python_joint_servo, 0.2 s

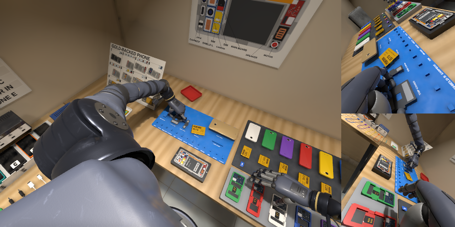R joints 26 25 -35 85 84 -76 -73, 460 -65 89, -4 26 -97, -13 96 26, 96, tips 15 -12 123, 21 106 124, 4 106 125, -13 107 122, -28 104 102. L joints 29 54 -45 49 113 -68 -98, 455 453 1, -8 -5 -100, -37 93 -2, 28, tips 16 -17 107, 16 -77 108, 6 -44 73, -10 -40 65, -21 -39 59. Torso joints 814. Base. Head 51 51. Camera 97 59 716, 39 49 -78, 78 -62 0
right.servo_j([0.456, 0.437, -0.614, 1.487, 1.458, -1.326, -1.275])
right.gripper.move(0.096)
right.move_thumb(0.015, -0.012, 0.123)
right.move_index(0.021, 0.106, 0.124)
right.move_middle(0.004, 0.106, 0.125)
right.move_ring(-0.013, 0.107, 0.122)
right.move_little(-0.028, 0.104, 0.102)
left.servo_j([0.512, 0.939, -0.786, 0.864, 1.966, -1.193, -1.711])
left.gripper.move(0.028)
left.move_thumb(0.016, -0.017, 0.107)
left.move_index(0.016, -0.077, 0.108)
left.move_middle(0.006, -0.044, 0.073)
left.move_ring(-0.010, -0.040, 0.065)
left.move_little(-0.021, -0.039, 0.059)
torso.move(0.814)
base.move(0.000, 0.000, 0.000)
head.move(0.898, 0.891)

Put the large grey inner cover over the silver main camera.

left.servo_j([0.513, 0.941, -0.786, 0.866, 1.966, -1.194, -1.708])
left.gripper.move(0.024)
left.move_thumb(0.016, -0.021, 0.106)
left.move_index(0.016, -0.074, 0.106)
left.move_middle(0.006, -0.044, 0.070)
left.move_ring(-0.010, -0.040, 0.063)
left.move_little(-0.021, -0.039, 0.056)
head.move(0.896, 0.891)
